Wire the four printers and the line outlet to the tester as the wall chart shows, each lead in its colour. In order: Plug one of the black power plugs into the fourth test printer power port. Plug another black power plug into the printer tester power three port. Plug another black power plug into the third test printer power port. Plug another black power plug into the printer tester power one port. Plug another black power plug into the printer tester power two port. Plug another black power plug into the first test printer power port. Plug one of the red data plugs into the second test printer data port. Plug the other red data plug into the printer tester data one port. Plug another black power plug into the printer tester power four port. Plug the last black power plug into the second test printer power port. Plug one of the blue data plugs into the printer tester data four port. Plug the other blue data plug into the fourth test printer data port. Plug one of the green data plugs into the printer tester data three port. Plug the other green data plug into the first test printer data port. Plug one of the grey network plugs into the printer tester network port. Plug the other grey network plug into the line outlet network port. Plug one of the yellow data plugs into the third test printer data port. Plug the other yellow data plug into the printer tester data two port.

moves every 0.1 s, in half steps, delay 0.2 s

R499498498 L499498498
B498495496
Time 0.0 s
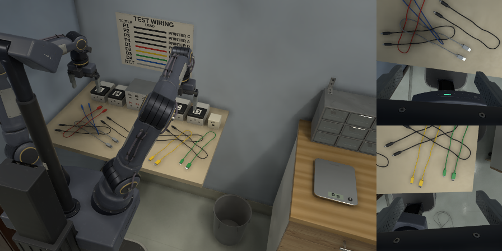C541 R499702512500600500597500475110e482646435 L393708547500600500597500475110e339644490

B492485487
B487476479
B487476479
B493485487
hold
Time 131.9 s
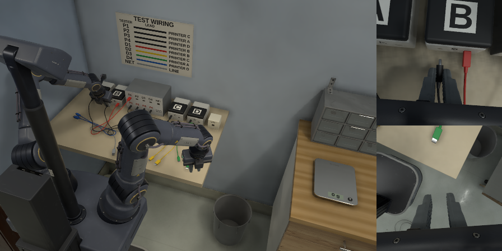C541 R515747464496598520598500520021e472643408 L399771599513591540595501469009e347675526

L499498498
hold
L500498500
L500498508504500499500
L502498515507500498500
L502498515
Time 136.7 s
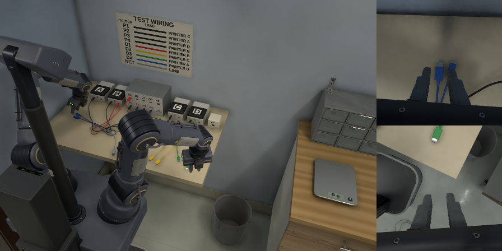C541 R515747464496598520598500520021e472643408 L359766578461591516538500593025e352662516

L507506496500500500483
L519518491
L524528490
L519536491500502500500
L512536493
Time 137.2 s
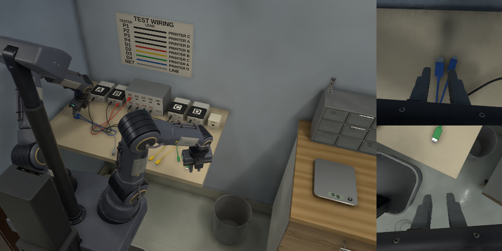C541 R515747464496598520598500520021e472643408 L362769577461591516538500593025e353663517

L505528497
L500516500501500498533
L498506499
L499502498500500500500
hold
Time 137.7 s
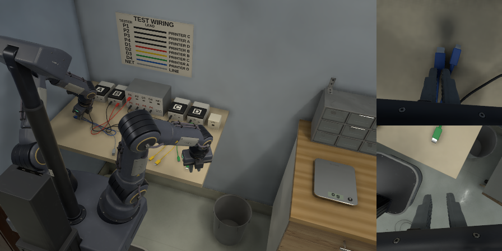C541 R515747464496598520598500520021e472642408 L364776576461591516539500592007e357667521

hold
hold
hold
hold
L498494499
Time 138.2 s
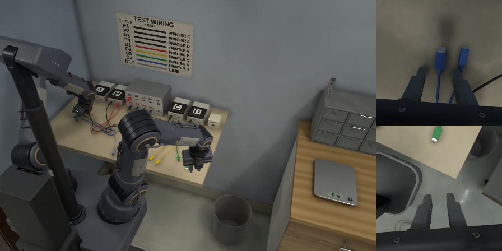C541 R515747464496598520598500520021e472642408 L364776576461591516539500592040e357667521

L496480499
L491466502500500500486
L484458504
L479464507
L479474507
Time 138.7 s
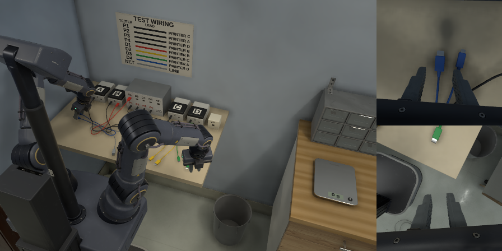C541 R515747464496598520598500520021e472643408 L363771577461591516539500592040e355665519

L484484504
hold
hold
hold
hold
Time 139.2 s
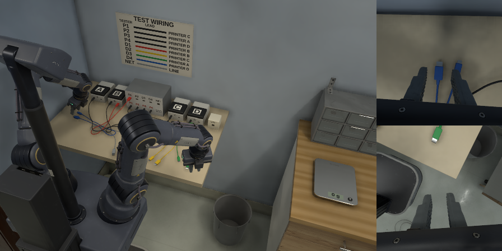C541 R515747464496598520598500520021e472643408 L359766578461591516539500592029e352662517

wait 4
L501498498
hold
hold
hold
L501516498
L501532498e502518517
L498540499
L498536499
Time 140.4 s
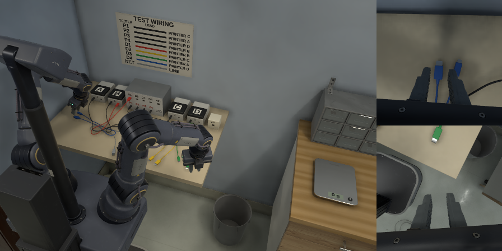C541 R515747464496598520598500520021e472642408 L359766578461591516539500592026e353663517

L499528498
L499520498
L499510498
hold
L501502498500500500474
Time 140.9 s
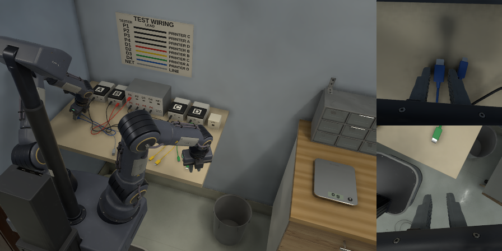C541 R515747464496598520598500520021e472643408 L359776578461591516539500592026e354667521

hold
hold
hold
hold
hold
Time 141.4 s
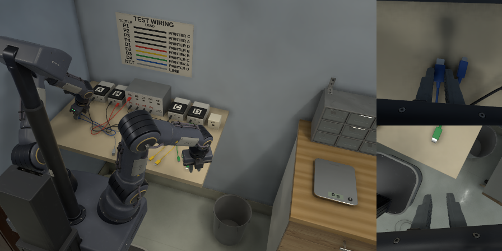C541 R515747464496598520598500520021e472643408 L360776578461590516539500592015e354668521

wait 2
L499484498
L503464497
L513438497500508500500
L525422499500520500500
L542412499500528500500
L558412501500536500500
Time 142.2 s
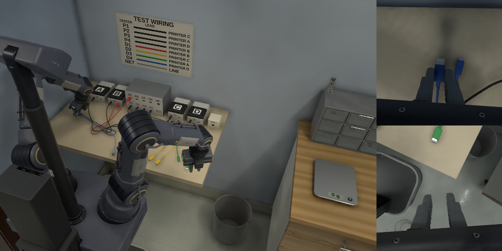C541 R515747464496598520598500520021e472643408 L361769578461591517541500591015e353664518

L579430501500542500500
L596452499500544500500e511490491
L608472500500548500500e518500503
L608488498500552500500e524506511
L612496499500554500500
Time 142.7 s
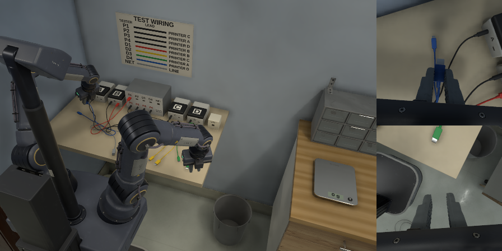C541 R515746464496598520598500520021e472643408 L379749578470591530570500572015e353656510

L616498499500556500500
L613500498501554498500
L613498498501554498500
L613498496501552498500
L613500496501548498500
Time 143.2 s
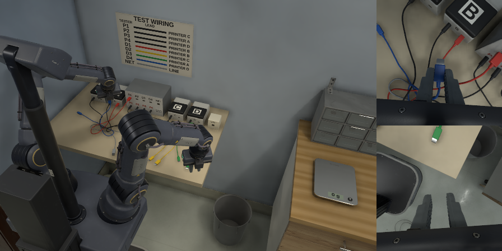C541 R515747464496598520598500520021e472642408 L410748578487591540596501529015e361659513

L615500496500546500500e542534528
L611500497500542500500
L602502497501536498500
L590506498501528498500
L563522503501520498500
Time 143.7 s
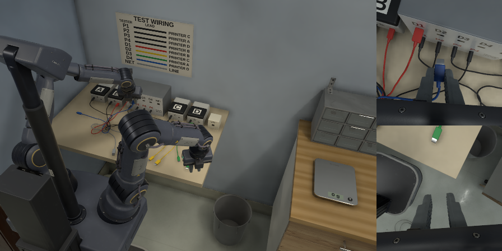C541 R515747464496598520598500520021e472642408 L441748578506591541599501485015e373667520

L534536511502510499500
L515534514
L505522512500502500500
L498510506
L498504501
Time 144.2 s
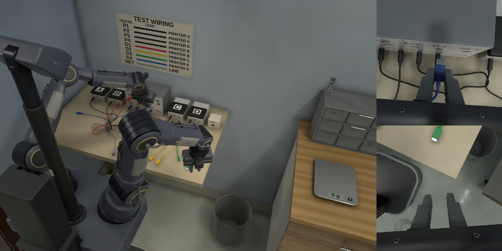C541 R515747464496598520598500520021e472642408 L457755580513591541595500469015e383675524

hold
hold
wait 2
L496496499
hold
hold
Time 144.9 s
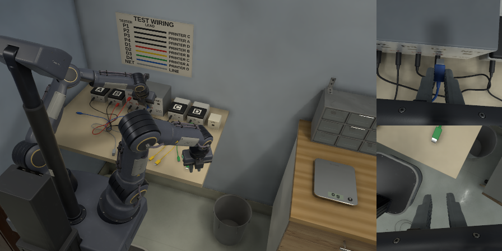C541 R515747464496598520598500520021e472642408 L457757581513591540595500469015e383676524

hold
L496500507
L496500515502500499500
L498500516
L501498513
L503498511
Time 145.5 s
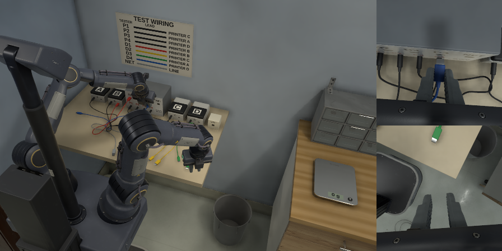C541 R515747464496598520598500520021e472642408 L456757582513591540595500469015e383677525

L502498515
L502498517
L503500519
L503500519
L500500515
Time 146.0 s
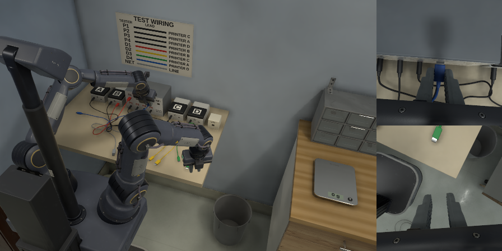C541 R515747464496598520598500520021e472642408 L457756585513591540595500468015e384679526

L499500510
L498500506
L497500503
L496498501
hold
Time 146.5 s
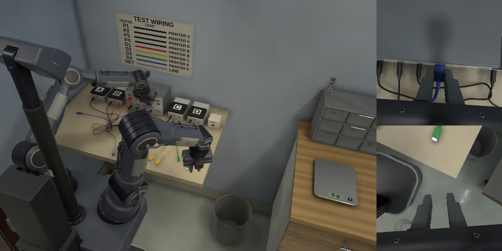C541 R515747464496598520598500520021e473642408 L458756586513591540595500469015e385680526

hold
hold
L496498501500498500512
hold
hold
L498498499
